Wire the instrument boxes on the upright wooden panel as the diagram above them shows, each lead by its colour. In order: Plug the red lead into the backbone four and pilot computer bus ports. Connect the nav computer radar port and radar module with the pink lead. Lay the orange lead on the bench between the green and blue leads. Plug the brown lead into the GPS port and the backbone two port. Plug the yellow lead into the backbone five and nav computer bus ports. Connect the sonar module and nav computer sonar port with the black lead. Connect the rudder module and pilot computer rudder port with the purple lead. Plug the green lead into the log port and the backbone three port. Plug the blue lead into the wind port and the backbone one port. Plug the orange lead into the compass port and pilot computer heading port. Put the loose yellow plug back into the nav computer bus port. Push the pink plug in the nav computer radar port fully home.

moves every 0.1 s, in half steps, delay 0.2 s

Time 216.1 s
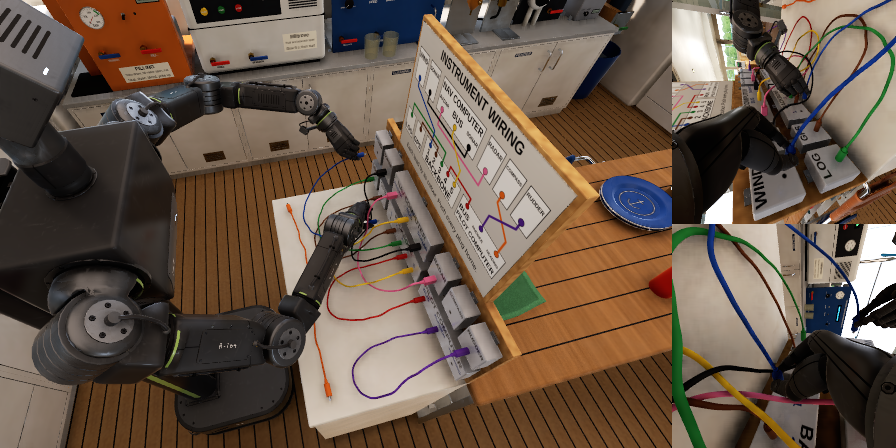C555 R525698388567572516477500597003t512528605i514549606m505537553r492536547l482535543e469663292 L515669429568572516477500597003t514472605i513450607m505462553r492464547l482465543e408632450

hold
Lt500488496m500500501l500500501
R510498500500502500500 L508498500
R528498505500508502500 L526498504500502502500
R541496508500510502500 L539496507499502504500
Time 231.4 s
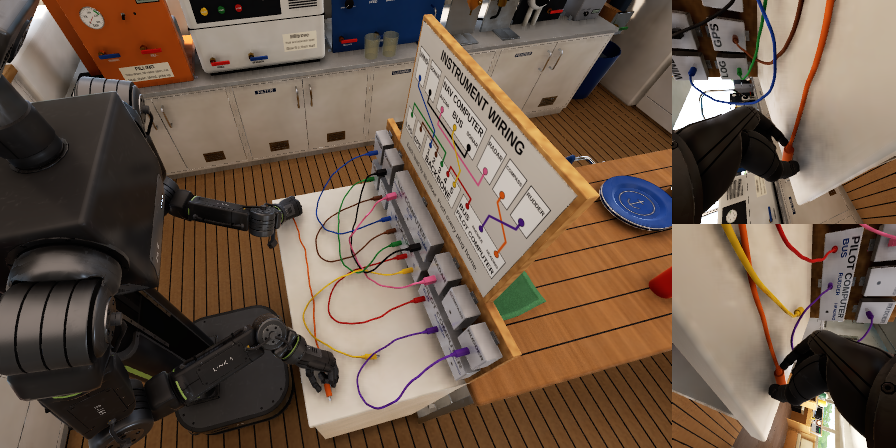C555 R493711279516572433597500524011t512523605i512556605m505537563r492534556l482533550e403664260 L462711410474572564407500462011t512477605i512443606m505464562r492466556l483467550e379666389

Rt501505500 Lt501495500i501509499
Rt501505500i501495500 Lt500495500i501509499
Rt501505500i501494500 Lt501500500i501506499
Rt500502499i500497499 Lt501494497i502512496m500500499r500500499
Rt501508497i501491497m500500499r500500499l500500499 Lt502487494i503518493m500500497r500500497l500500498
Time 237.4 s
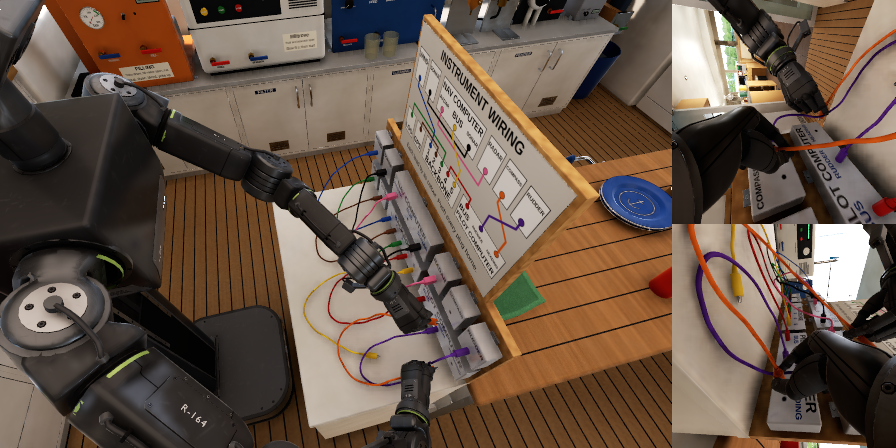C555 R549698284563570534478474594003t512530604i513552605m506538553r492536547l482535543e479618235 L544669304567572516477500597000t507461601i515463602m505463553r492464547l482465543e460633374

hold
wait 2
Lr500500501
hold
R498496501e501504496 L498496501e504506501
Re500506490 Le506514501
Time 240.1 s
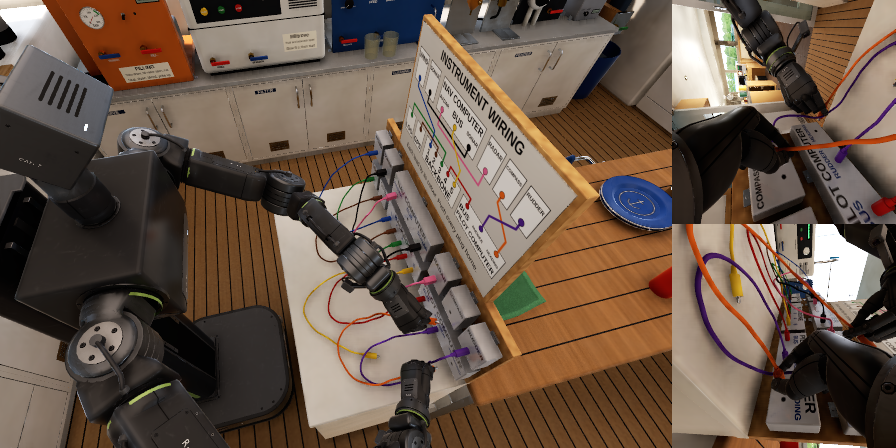C555 R549698284563570534478474594003t512530604i513552605m506538553r492536547l482535543e474627222 L544669304567572516477500597000t507461601i515463602m505463553r492464548l482465543e467651378

hold
L476496498500498502500e500498508
L451494497497496503500e503494521
L422494500493488513500e505484538
L404498508486480523500t506499500i500501500r500500499e507476549
L397512517482474533500t506497499i500502499e505472555
L399528527481472535500t506495499i500503498e498492551
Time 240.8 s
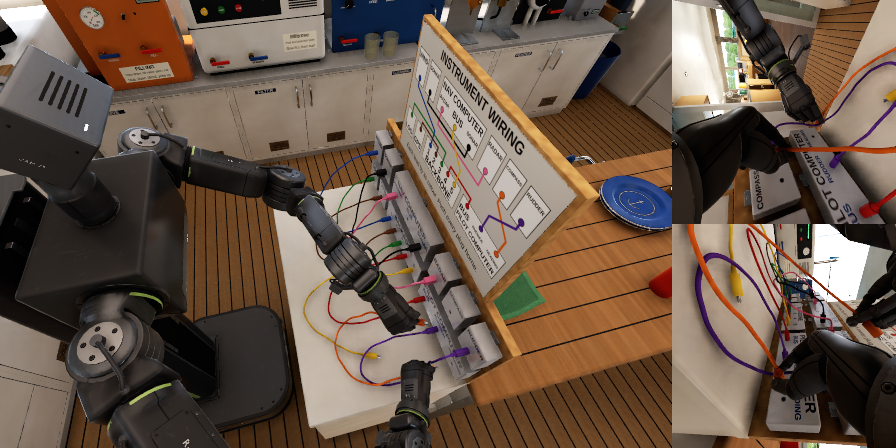C555 R549698284563570534478474594003t512530604i513552605m506538553r492536547l482535543e474627222 L536669303564575517473501596000t507461601i515463602m505463553r492464548l482465543e467650381

L405546537481472537500t507493498i501505497m500500499e486518550
L409560544481472537500t507492497i501506497e481526553
L420572553481472537500t507492497i501507497e472536557
L428582561483472537500e463544561
L441592568483472535500
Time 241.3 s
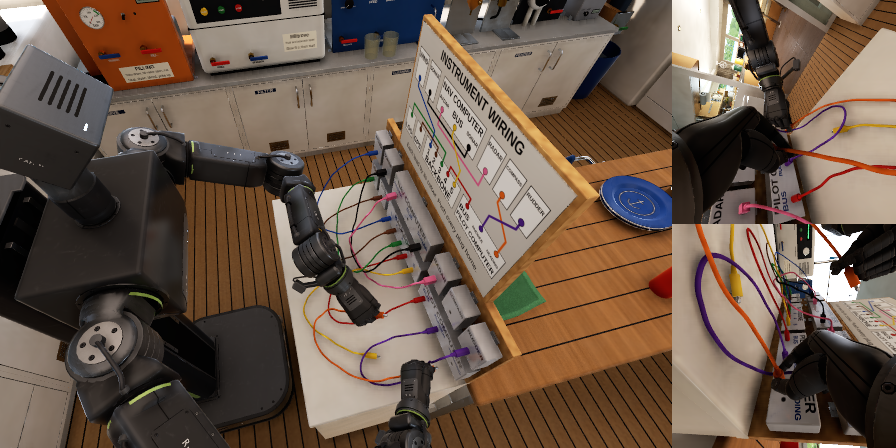C555 R549698284563570534478474594003t512530604i513552605m506538553r492536547l482535543e474627222 L515677310540590516454506588000t507460601i515464601m505463553r492464547l482465543e466650393

L452600573483472535500
L470608573482474533500
L485608571484476531500t504494498i499503498
L496596552488482524500t504499500i498499500
L498574533492486517500t504502502i498496502
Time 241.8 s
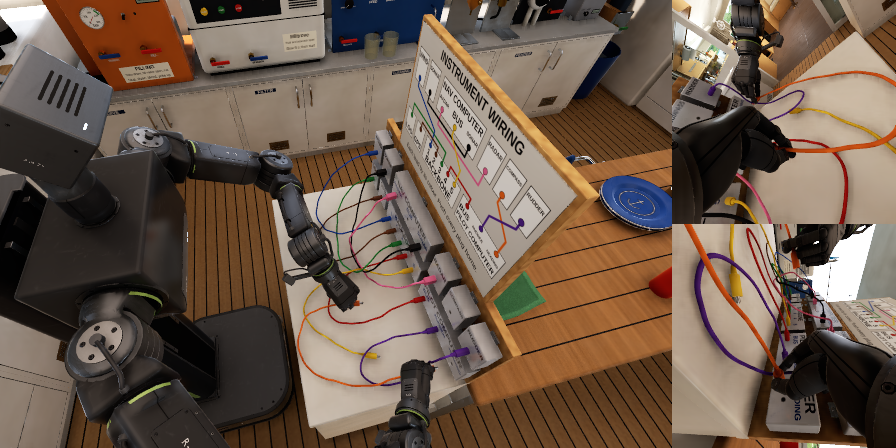C555 R549698284563570534478474594003t512530604i513552605m506538553r492536547l482535543e474627222 L504698324514599508436503577000t509459601i517465601m505463552r492464547l482465543e455662406

L498546516
Lt506501501m500500501
Li500500501
Lt506499500
hold
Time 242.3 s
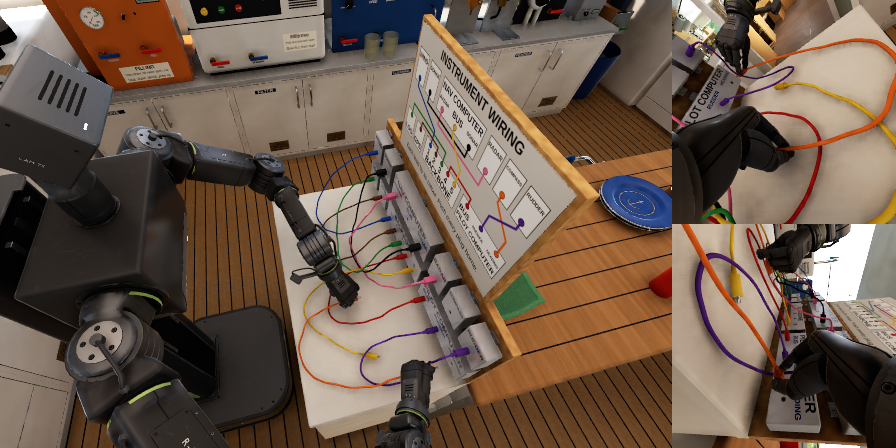C555 R549698284563570534478474594003t512530604i513552605m506538553r492536547l482535543e474627222 L504710329504600504430500571000t507461601i515463603m505463553r492464547l482465543e449668410

Li500501499
hold
Li500500499r500500501l500500501
L498500500t505504502i499493502m500500503
Lt505513503i498484503m500501506r500502505l501502504
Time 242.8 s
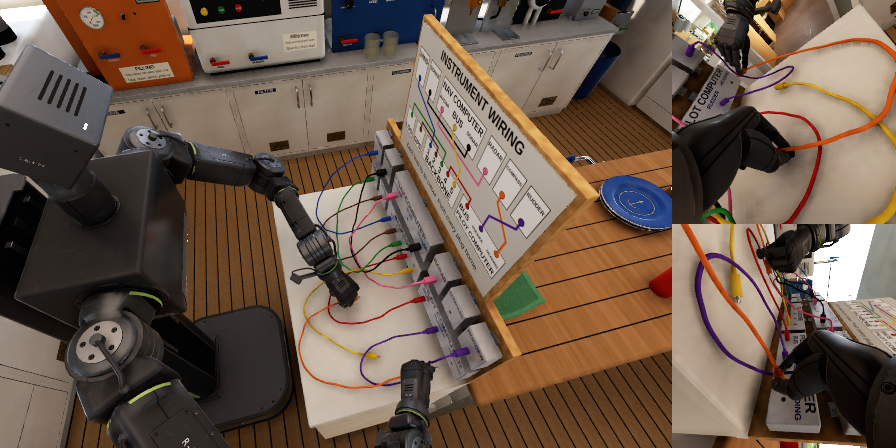C555 R549698284563570534478474594003t512530604i513552605m506538553r492536547l482535543e474627222 L504710329504600505430500571000t508461602i515463602m505463553r492464547l482465543e449668410

Lt505518503i497479503m500501507r500501505l500501504
L498500501m500500506r500501503l500501503
Lt502509500r500500502
Li500497500r500500502l500500501
Ll500500501
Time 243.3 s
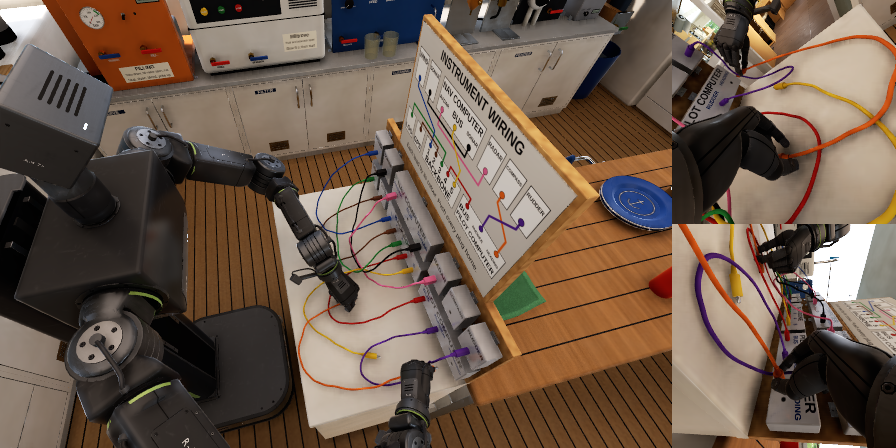C555 R549698284563570534478474594003t512530604i513552605m506538553r492536547l482535543e474627222 L504711329504600504430500572012t512478605i513443605m505463561r492465552l482466547e449668409

L500494502r500500502l500500501
L500484502l501500501
L498470501r500501501l501501502
L498460501l500500501
L498458501500502498500l500500501
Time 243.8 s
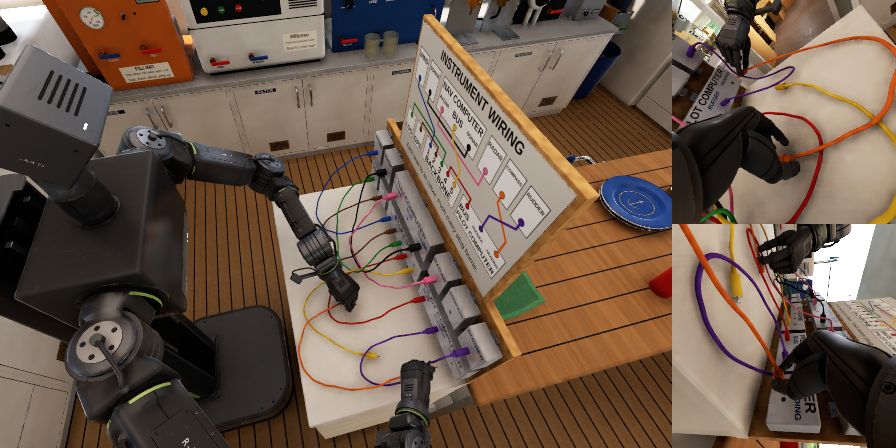C555 R549698284563570534478474594003t512530604i513552605m506538553r492536547l482535543e474627222 L504709329504600505430500571014t512480604i513442605m505463562r492466555l482467549e449667410

L500470502505510489500
L500484500511518478500e509484506
L500494500515524473500
L500496500517526471500
L501498502518526469500
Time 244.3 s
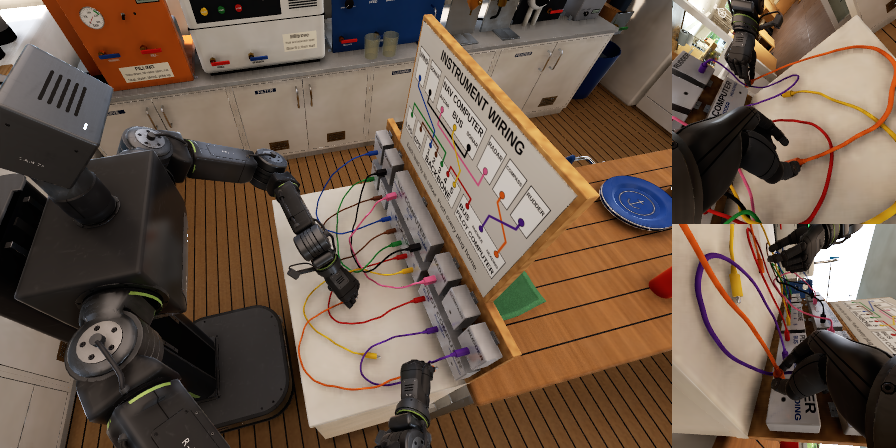C555 R549698284563570534478474594003t512530604i513552605m506538553r492536547l482535543e474627222 L504703329514599509436503577015t512480604i513442605m505463562r492466555l482467550e451664411

L501498502516524469500
L500498500516524469500
L500498500515524471500
L500500500518526469500
L501500502518526469500
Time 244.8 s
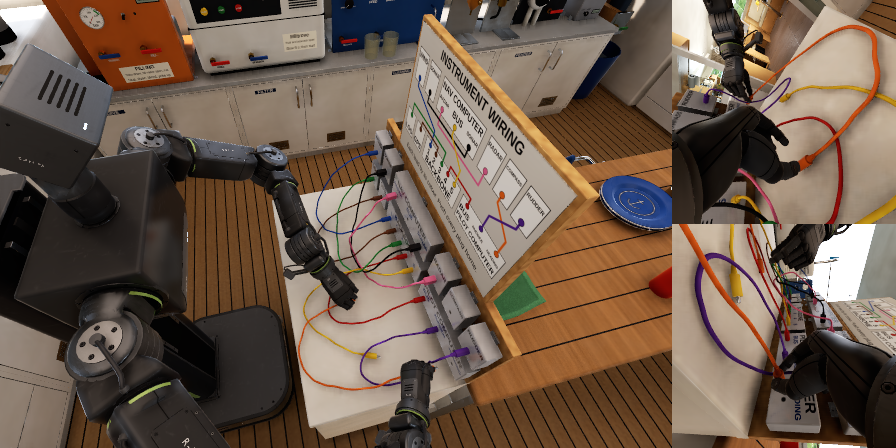C555 R549698284563570534478474594003t512530604i513552605m506538553r492536547l482535543e474627222 L506703329538591516452505588015t512480604i513442605m505463562r492466555l482467550e451663413

L501500502516526469500
L501500504515524471500
L501500502515524471500
L501498502515522473500
L500498502510516482500
